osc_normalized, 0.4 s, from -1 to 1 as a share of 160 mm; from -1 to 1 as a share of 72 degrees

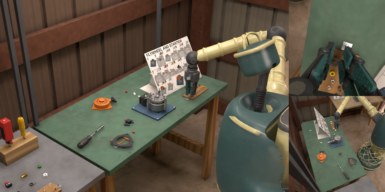R 650 -397 52, 0 0 -100, 100 2 0, 19. Base. Camera -517 1448 1279, 56 -66 -50, -77 -64 0

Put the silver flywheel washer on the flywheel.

[0.082, 0.244, 0.326, 0.000, 0.000, 0.000, 0.72, 0.000, 0.000, 0.000]
